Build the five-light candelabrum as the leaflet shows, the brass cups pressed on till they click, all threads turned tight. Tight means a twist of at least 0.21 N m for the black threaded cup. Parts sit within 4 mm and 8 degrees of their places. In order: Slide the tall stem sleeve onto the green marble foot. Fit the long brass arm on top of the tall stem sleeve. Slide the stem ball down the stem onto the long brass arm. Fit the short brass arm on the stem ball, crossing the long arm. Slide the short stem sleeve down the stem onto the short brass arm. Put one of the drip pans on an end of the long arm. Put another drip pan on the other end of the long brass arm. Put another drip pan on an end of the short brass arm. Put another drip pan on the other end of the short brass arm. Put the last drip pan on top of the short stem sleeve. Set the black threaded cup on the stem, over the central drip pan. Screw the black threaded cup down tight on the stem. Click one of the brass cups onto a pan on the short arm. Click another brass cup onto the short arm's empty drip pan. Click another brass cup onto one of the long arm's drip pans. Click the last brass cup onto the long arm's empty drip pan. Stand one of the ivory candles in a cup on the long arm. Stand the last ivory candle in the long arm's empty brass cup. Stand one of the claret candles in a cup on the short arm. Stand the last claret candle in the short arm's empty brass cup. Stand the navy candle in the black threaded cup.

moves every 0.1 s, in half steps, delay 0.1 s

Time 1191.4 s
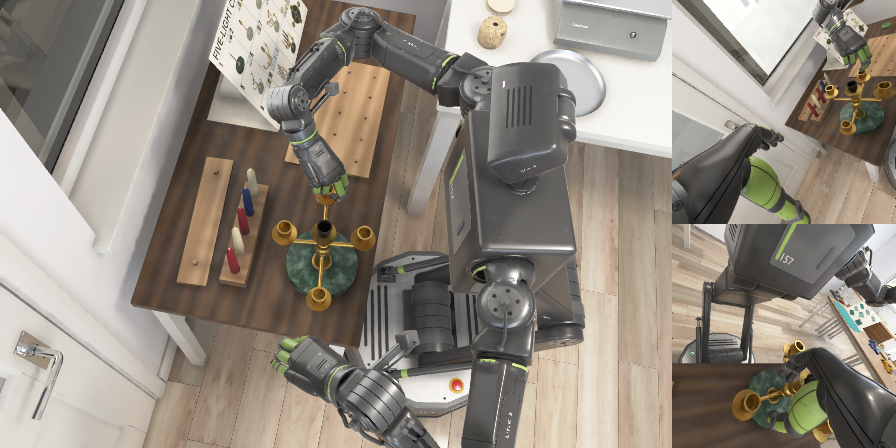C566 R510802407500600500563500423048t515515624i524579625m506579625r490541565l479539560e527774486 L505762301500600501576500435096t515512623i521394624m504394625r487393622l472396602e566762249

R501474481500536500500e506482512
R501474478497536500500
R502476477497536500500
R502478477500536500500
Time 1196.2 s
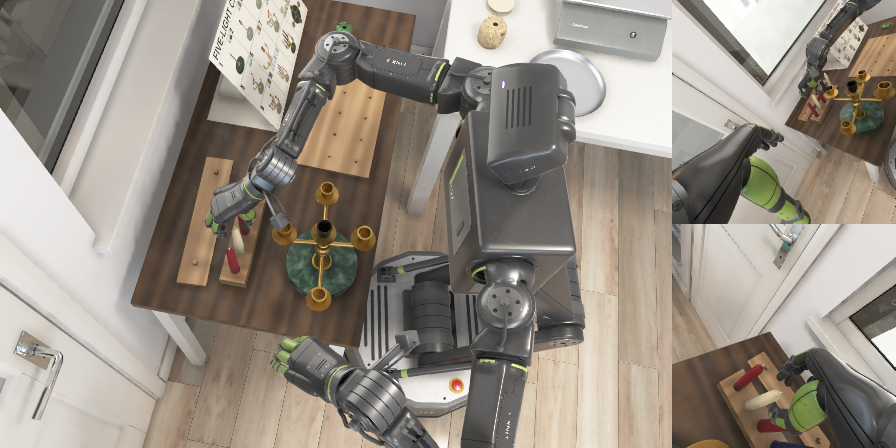C566 R460825389500600500404500474035t515522624i524572626m506572626r490541566l478539560e515775467 L505762301500600501576500435096t515512623i521394624m504394625r487393622l472396602e566763249

R502536501
R502520501
R503506502
hold
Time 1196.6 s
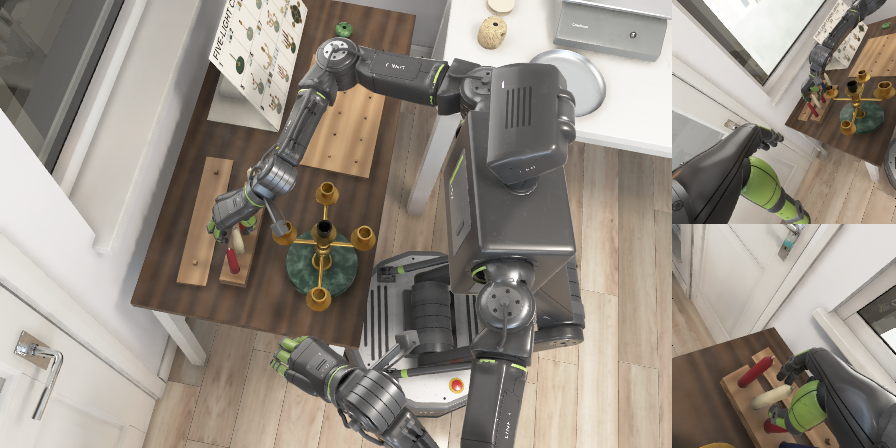C566 R460831389500600500404500474035t515522624i524572626m506572626r490541566l478539560e516778466 L505762301500600501576500435096t515512623i521394624m504394625r487393622l472396602e566763249

hold
Rt500512501i500487500m500488500
hold
Rt500512500m500488500
Ri499495499
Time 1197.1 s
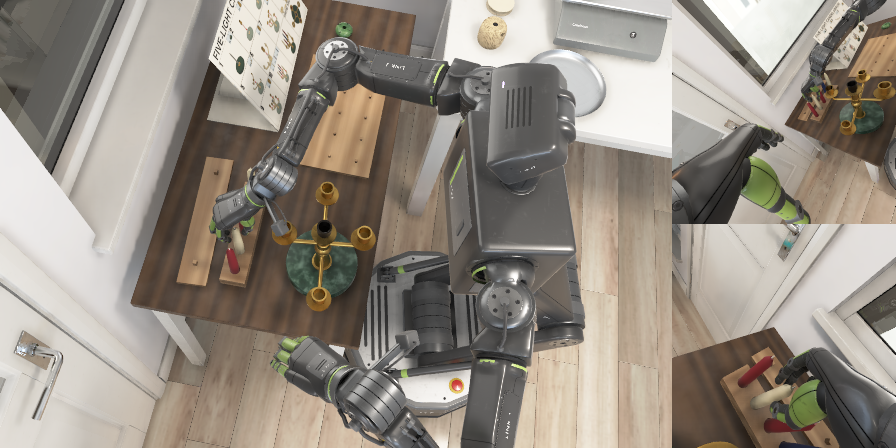C566 R460831389500600500404500474018t515530625i524563626m506563626r490541566l478539560e516778466 L505762301500600501576500435096t515512623i521394624m504394625r487393622l472396602e566763249

Rt500504498i499496499m500499499r500500499
Rt501510497i499493498m500498498r500500497l501500498
Rt502514495i498492497m500496497
Ri498492497m500495497r500500497l501500497
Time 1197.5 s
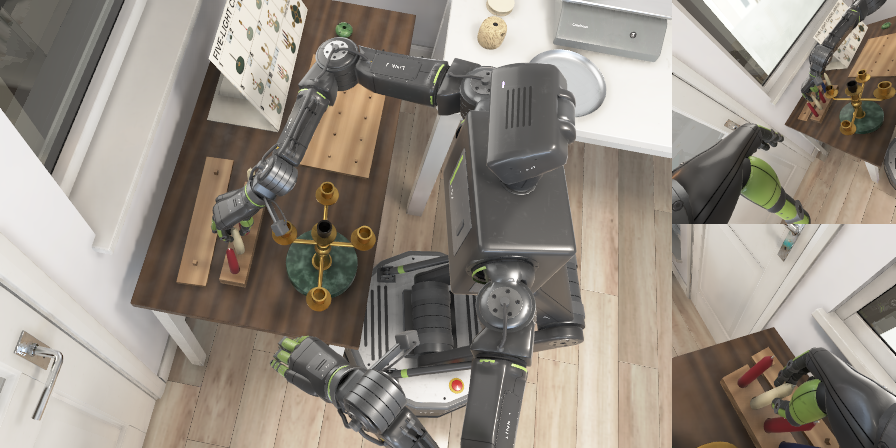C566 R460831389500600500404500474011t514533624i524560626m506559625r490541564l479539559e516778466 L505762301500600501576500435096t515512623i521394624m504394625r487393622l472396602e566763249

R502482501t502514495i498490497m500494497r500500497
R502454501t502514496r500500497l501500497
R507432498500494500500r500500497e495462504
R516424492500482500500m499494498r500500497l500500498e495456504
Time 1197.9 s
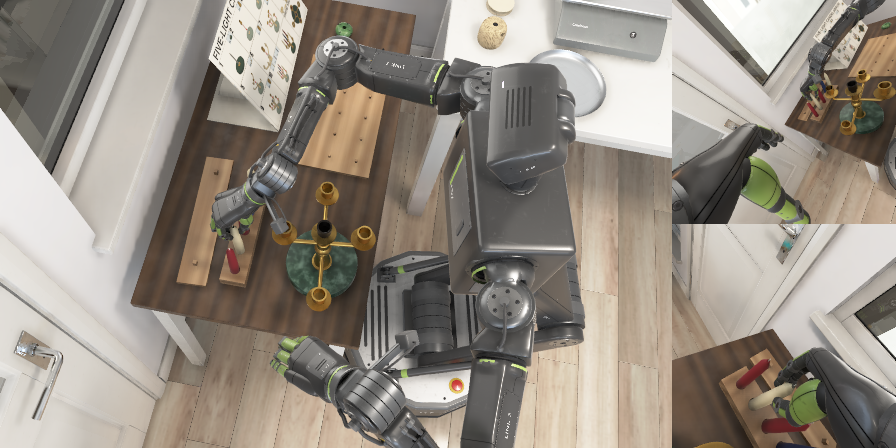C566 R460824389500600500404500473010t514534624i524559626m507559624r490540561l479539555e515773467 L505762301500600501576500435096t515512623i521394624m504394625r487393622l472396602e566762249

R523420485500470500500t503515495i498491497l500500498e498460509
R529424481500464500500r500501497l500500498e500464510
R530424480500462500500e499464504
R530426480500462500500e499468502
